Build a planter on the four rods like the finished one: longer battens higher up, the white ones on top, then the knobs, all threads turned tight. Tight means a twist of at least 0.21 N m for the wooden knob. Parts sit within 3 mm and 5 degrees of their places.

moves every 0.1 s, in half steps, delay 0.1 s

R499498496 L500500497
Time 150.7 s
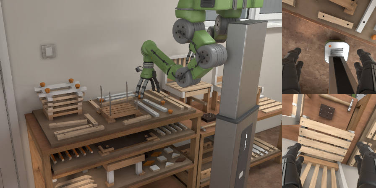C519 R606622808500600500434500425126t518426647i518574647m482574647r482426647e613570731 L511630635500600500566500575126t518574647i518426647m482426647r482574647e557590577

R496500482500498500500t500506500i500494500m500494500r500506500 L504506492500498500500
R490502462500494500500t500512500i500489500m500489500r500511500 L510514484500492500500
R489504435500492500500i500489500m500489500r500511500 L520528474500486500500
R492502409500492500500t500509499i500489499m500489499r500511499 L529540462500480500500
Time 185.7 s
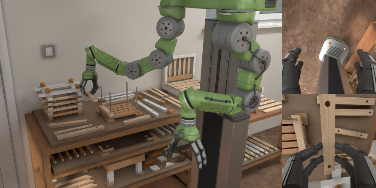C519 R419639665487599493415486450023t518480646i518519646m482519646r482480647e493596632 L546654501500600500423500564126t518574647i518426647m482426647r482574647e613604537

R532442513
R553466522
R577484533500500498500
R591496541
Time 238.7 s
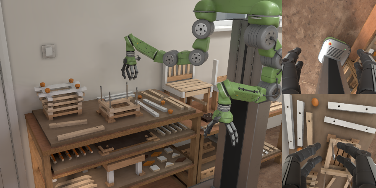C519 R482633725496600499566501425036t519474646i518526646m482526647r482474647e550592692 L599664565500600500423500564126t518574647i518426647m482426647r482574647e667615600

R540522542500538498500
R540524544500538498500
R542524544500538500500
R540522542500538500500
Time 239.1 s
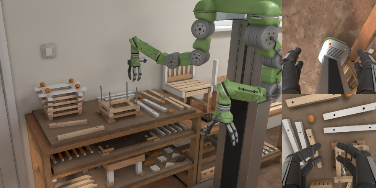C519 R490638734497600499541500409036t519474646i518526646m482526647r482474647e554597695 L599664565500600500423500564126t518574647i518426647m482426647r482574647e667615600

R540524542500538498500
R540524542500538498500
R540522542500538498500
R540522544500538500500
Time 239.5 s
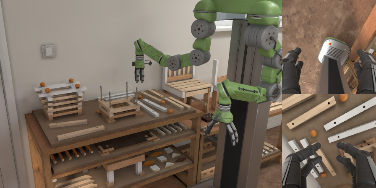C519 R498643744498600499514499401036t519474646i518526646m482526647r482474647e558601698 L599664565500600500423500564126t518574647i518426647m482426647r482574647e667615600

R540524544500538500500
R540524542500538498500
R540522542502538498500
R540522542502538500500
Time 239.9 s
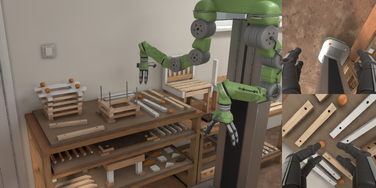C519 R506649754498600499485499401036t519474646i518526646m482526647r482474647e561604702 L599664565500600500423500564126t518574647i518426647m482426647r482574647e667615600

R540524542500536500500
R540524544500536498500
R540524544500538498500
R540524542502538500500
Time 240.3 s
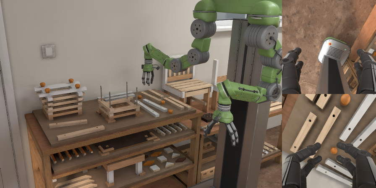C519 R515654764499600499458499409036t519474646i518526646m482526647r482474647e563606705 L599664565500600500423500564126t518574647i518426647m482426647r482574647e667615600

R538524540502538500500
R538522542502538498500
R540522542500538498500
R540524544500538500500
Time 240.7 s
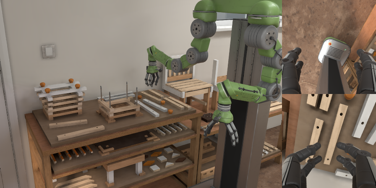C519 R522659772499600500436499423036t519474646i518526646m482526647r482474647e566607710 L599664565500600500423500564126t518574647i518426647m482426647r482574647e667615600

R538522542502536500500
R531518533502530500500
R523512523502522500500
R512504511502512500500
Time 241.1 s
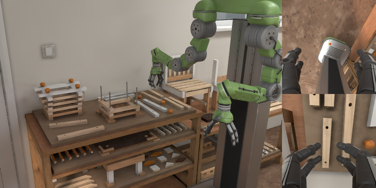C519 R530665782500600500418500443036t519474646i518526646m482526647r482474647e567607715 L599664565500600500423500564126t518574647i518426647m482426647r482574647e667615600

hold
hold
hold
hold
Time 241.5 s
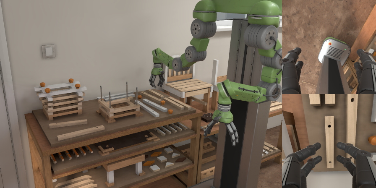C519 R532666784500600500413500450036t519474646i518526646m482526647r482474647e568607716 L600664565500600500423500564126t518574647i518426647m482426647r482574647e667615600

hold
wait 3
R500520496
R500544496
R500558498
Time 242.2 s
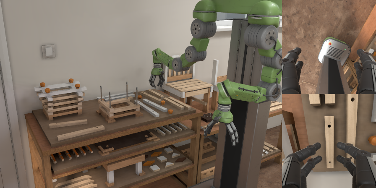C519 R532667784500600500414500450036t519474646i518526646m482526647r482474647e568607715 L600664565500600500423500564126t518574647i518426647m482426647r482574647e667615600

R498562498500500500500
R498550498
R500532498
R502514498
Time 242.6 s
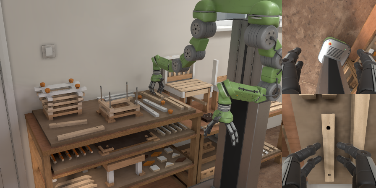C519 R531680784500600500414500450036t519474646i518526646m482526647r482474647e567609716 L599664565500600500423500564126t518574647i518426647m482426647r482574647e667615600

hold
hold
hold
Rt500502500i500498500m500497500r500503500
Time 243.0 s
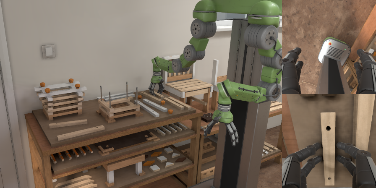C519 R531682784500600500414500450036t519474646i518526646m482526647r482474647e567609716 L600664565500600500423500564126t518574647i518426647m482426647r482574647e667615600

Rt500504500i500496500m500495500r500505500
Rr500505500
Rt500504500i500496500m500495500r500505500
Rt500504500i500496500m500495500r500505500
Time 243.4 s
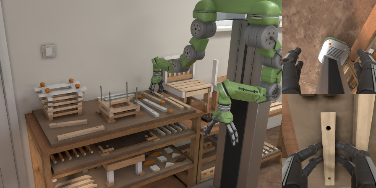C519 R531682784500600500414500450029t519478646i518523646m482522646r482478647e567609716 L599664565500600500423500564126t518574647i518426647m482426647r482574647e667615600

Rt500504500i500496500m500495500r500505500
Rt500499500i500499500m500500499r500501500
Rt500506498i500490497m500489496r500512496
Rt500514494i500479491m500478490r500523490
Rt500521491i500471487m500470486r500531485
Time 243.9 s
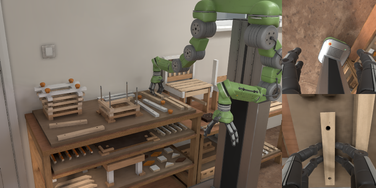C519 R531682784500600500414500450024t519480646i518520646m482520646r482480647e567609716 L600664565500600500423500564126t518574647i518426647m482426647r482574647e667615600

R500494498
R500474494t500519492i500473488r500529486
R498452488
R487438469
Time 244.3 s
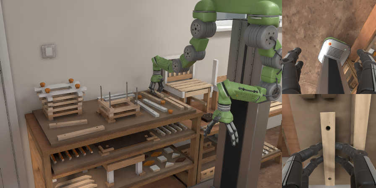C519 R531680783500600500414500450022t519481646i518519646m482519646r482481646e567609715 L599664565500600500423500564126t518574647i518426647m482426647r482574647e667615600

R478434447m500472487
R467440425
R460448412
R458452406
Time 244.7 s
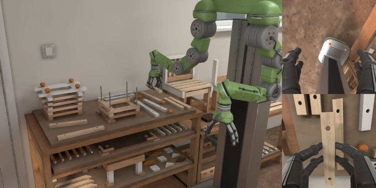C519 R525666771500600501414500450022t519481646i518519646m482519646r482481646e568611708 L600664565500600500423500564126t518574647i518426647m482426647r482574647e667615600

R456452404
R456454404
R458454406
R458452406
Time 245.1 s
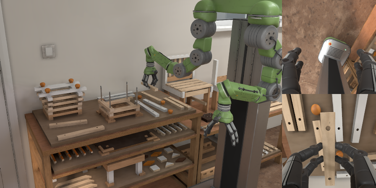C519 R517657753500600501414501450022t519481646i518519646m482519646r482481646e568612697 L599664565500600500423500564126t518574647i518426647m482426647r482574647e667615600

R456452404
R458454404
R458452404 L502500498
R458452404498498500500
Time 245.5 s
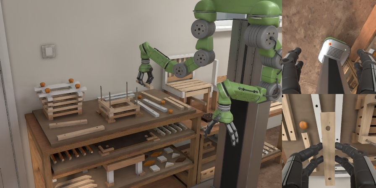C519 R507645730500600501414500450022t519481646i518519646m482519646r482481646e567610689 L599664565500600500423500564126t518574647i518426647m482426647r482574647e667615600

R458452406
R458452406
R460454410
R467462425
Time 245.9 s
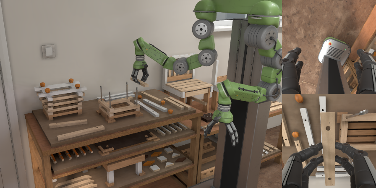C519 R498635710500600501414501449022t519481646i518519646m482519646r482481646e564602683 L599664565500600500423500564126t518574647i518426647m482426647r482574647e667615600

R478472445
R489484470
hold
hold
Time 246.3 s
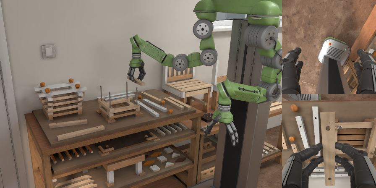C519 R493630700500600501414500449022t519481646i518519646m482519646r482481646e562596680 L599664565500600500423500564126t518574647i518426647m482426647r482574647e667615600

hold
hold
hold
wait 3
R492500494500502498500
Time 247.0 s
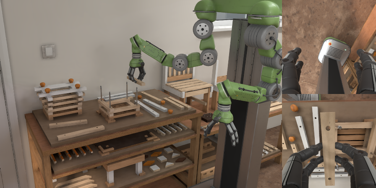C519 R493631700500600500414500449022t519481646i518519646m482519646r482481646e562596680 L599664565500600500423500564126t518574647i518426647m482426647r482574647e667615600

R480502489e478490499
R473502485500502498500e476486499
R475502485e480486497
R484502489e486490499 Le500500500
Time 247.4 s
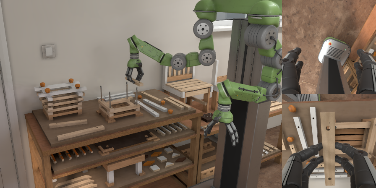C519 R489631698502600500413502450022t519481646i518519646m482519646r482481646e559594680 L599664565500600500423500564126t518574647i518426647m482426647r482574647e667614600

R492502494500500500500e490496498
R498506498e496502498
R502510498e500504498
R504512498e504504498
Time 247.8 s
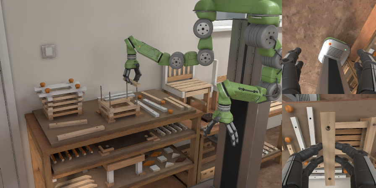C519 R486632697503600500413502450022t519481646i518519646m482519646r482481646e556593680 L599664565500600500423500564126t518574647i518426647m482426647r482574647e667614600

R504512500e504504498
R502512500e502504498
R502510500e504500498 Le500502500
R502504500
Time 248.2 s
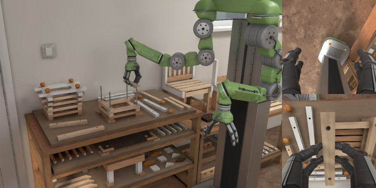C519 R487635697502600500413502450022t519481646i518519646m482519646r482481646e557594680 L599664565500600500423500564126t518574647i518426647m482426647r482574647e667614600

hold
hold
R502514500
R502530500
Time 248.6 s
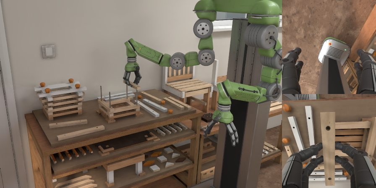C519 R486636697502600500413502450022t519481646i518519646m482519646r482481646e557594680 L599664565500600500423500564126t518574647i518426647m482426647r482574647e667614600

R502536500
R502536498
R504538500
R504538500
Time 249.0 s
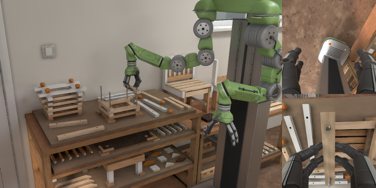C519 R486644697503600500413502450022t519481646i518519646m482519646r482481646e558598680 L599664565500600500423500564126t518574647i518426647m482426647r482574647e667614600

R502538500
R502538500
R502540498
R502538500m500472488
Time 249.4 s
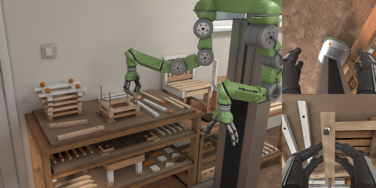C519 R486653697503600500413502450022t519481646i518519646m482519646r482481646e559603679 L599664565500600500423500564126t518574647i518426647m482426647r482574647e667614600

R502538500
R504536500
R504528500
R502518500
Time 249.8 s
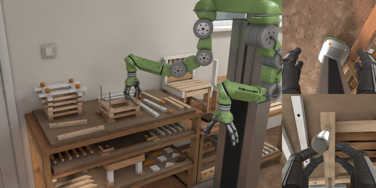C519 R486662697503600500413502450022t519481646i518519646m482519646r482481646e560606679 L599664565500600500423500564126t518574647i518426647m482426647r482574647e667614600

R502508500
hold
hold
Rt500510496i500486495m500485495r500515494
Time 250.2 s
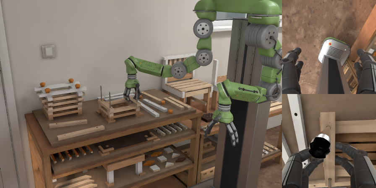C519 R486664697502600500413502450022t519481646i518519646m482519646r482481646e560608679 L599664565500600500423500564126t518574647i518426647m482426647r482574647e667614600

Rt500499500i500499500m500499500r500501500
Ri500501500m500501500r500499500
Rt500499500i500501500m500501500r500499500
Rt500499500i500502500m500502500r500499500
Rt500498500i500502500m500502500r500498500
Rt500496500i500504500m500504500r500496500
Rt500498500i500503500m500503500r500497500
Rt500498500i500503500m500503500r500496500
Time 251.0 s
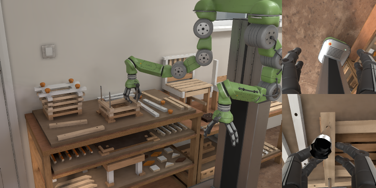C519 R487664697502600500413502450030t519477646i518523646m482523646r482477647e560608679 L599664565500600500423500564126t518574647i518426647m482426647r482574647e667614600

Rt500499500
R502486500t500498500
R502466502i500501500m500501500
R508446510
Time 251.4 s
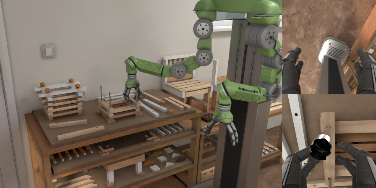C519 R486663697502600500413502450035t519475646i518526646m482526646r482474647e560607679 L599664565500600500423500564126t518574647i518426647m482426647r482574647e667614600

R517434523
R530436543500498500500
R541446564
R549464578500496500500
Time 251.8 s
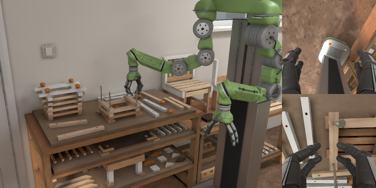C519 R490651702502600500414501450037t519474646i518526646m482526646r482473647e561603681 L599664565500600500423500564126t518574647i518426647m482426647r482574647e667614600

R554488586e525484519 Le500502500
R554510586502496500500
R553526584
R553534584500496500500
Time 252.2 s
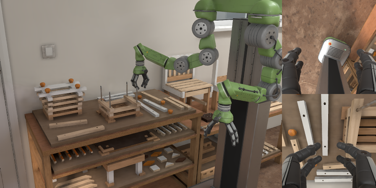C519 R500647720501600500415501447037t519474646i518526646m482526646r482473647e566600685 L600664565500600500423500564126t518574647i518426647m482426647r482574647e667615600

R553538582500496500500
R551538582502496500500
R551538584502496500500
R551538582
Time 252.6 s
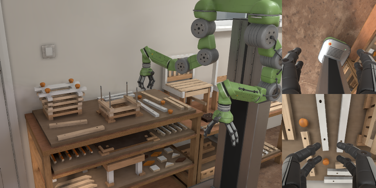C519 R511656738501600500417500445037t519474646i518526646m482526646r482473647e570603690 L599664565500600500423500564126t518574647i518426647m482426647r482574647e667615600

R551536582502498500500
R545532572502496502500
R536524555
R523514533
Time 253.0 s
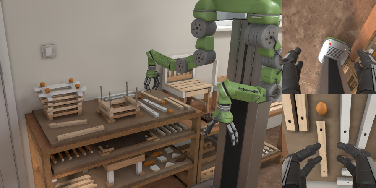C519 R521663754501600499418500443037t519474646i518526646m482526646r482473647e571604697 L599664565500600500423500564126t518574647i518426647m482426647r482574647e667615600

hold
hold
R500498498
hold
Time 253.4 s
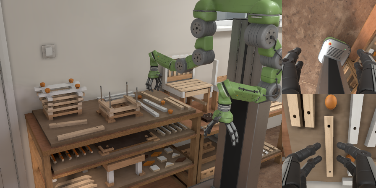C519 R525666760500600500418500443037t519474646i518526646m482526646r482473647e571605699 L600664565500600500423500564126t518574647i518426647m482426647r482574647e667615600

R496506504
R490516512
R483530523
R477544533
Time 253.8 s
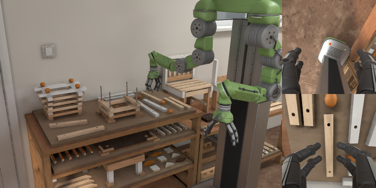C519 R524668762500600500418500443037t519474646i518526646m482526646r482473647e570605700 L600664565500600500423500564126t518574647i518426647m482426647r482574647e667615600

R477548533
R487544521
R496536506
R500528500
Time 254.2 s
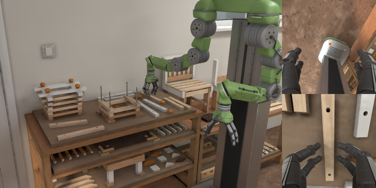C519 R519678768501600499418500443037t519474646i518526646m482526646r482473647e565605707 L599664565500600500423500564126t518574647i518426647m482426647r482574647e667615600

R502516498
hold
R502500498
hold
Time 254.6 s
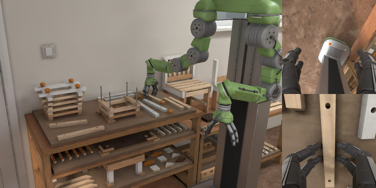C519 R519682768500600500418500443037t519474646i518526646m482526646r482473647e564606707 L600664565500600500423500564126t518574647i518426647m482426647r482574647e667615600

hold
Rt500504500i500496500m500495500r500505499
Rr500505499
Ri500496500r500505500
Rt500504500i500496500m500495500r500504500
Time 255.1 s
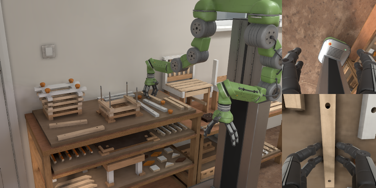C519 R519682768500600500418500443033t519475646i518525646m482525646r482475646e565606707 L599664565500600500423500564126t518574647i518426647m482426647r482574647e667615600

Ri500496500m500496500r500504500
Rt500504500i500496500m500495500r500505500
Rt500500501i500499500m500498500r500501500
Rt500507498i500488496m500488496r500512496
Rt500515494i500478491m500477490r500523491
Rt500520491i500471487m500470486r500529486
R500486498500498500500i500473487m500472486
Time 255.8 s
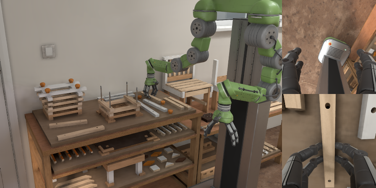C519 R519682768500600500418500443023t519480646i518519646m482519646r482480646e565606707 L599664565500600500423500564126t518574647i518426647m482426647r482574647e667615600

R496462496500496500500m500472487
R487442487500490500500
R475432473500480500500
R462432462500472500500
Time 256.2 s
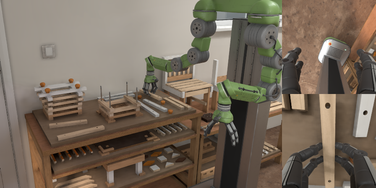C519 R518675767500600500420500440022t519481646i518519646m482519646r482481646e565605706 L599664565500600500423500564126t518574647i518426647m482426647r482574647e667615600

R452440454500466500500
R448450452500462500500
R448452452498462500500
R450452450498462498500
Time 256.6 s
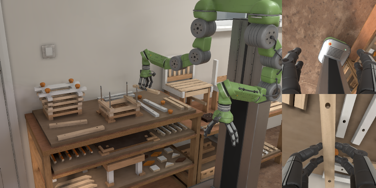C519 R508662758500600501437501422022t519481646i518519646m482519646r482481646e562601702 L600664565500600500423500564126t518574647i518426647m482426647r482574647e667615600

R450452450500462500500
R450452450500462500500
R450452450498462500500
R450450452498462500500
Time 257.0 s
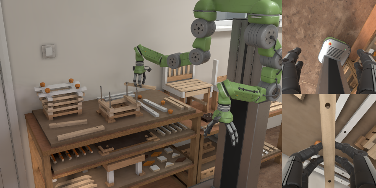C519 R497652748500600501462501407022t519481646i518519646m482519646r482481646e557597699 L599664565500600500423500564126t518574647i518426647m482426647r482574647e667615600

R450450452500462500500
R450452452500462500500
R448452450498464500500
R450454452498464500500
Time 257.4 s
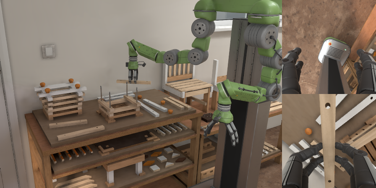C519 R485642737500600501490501400022t519481646i518519646m482519646r482481646e550591697 L599664565500600500423500564126t518574647i518426647m482426647r482574647e667615600

R450458452500462502500
R450466452500462502500
R450470452500462500500
R452478452500462500500
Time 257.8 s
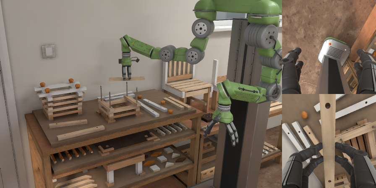C519 R474634726500600500518500402022t519481646i518519646m482519646r482481646e543584694 L599664565500600500423500564126t518574647i518426647m482426647r482574647e667615600

R452486452500462502500
R458492456498468502500
R467494465498474502500
R481496479500484502500
